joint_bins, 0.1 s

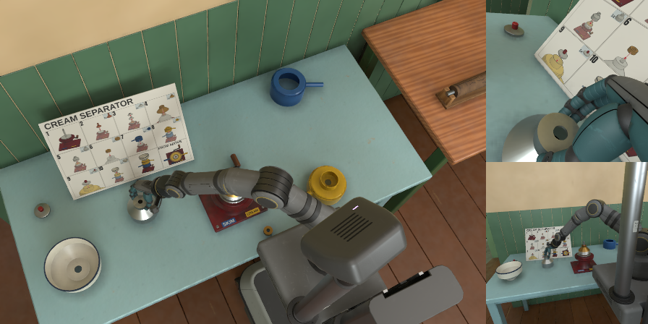R joints -43 49 4 82 8 6 20, 453 459 797, -15 33 -93, 91 42 1, 40, tips 13 10 105, 17 63 105, 4 63 106. Torso joints 481. Base. Camera -134 460 2266, 36 -22 -91, -42 -91 5

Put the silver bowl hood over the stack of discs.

128 127 128 128 128 129 128 73 128 129 128 128 127 128 128 127 128 128 128 128 128
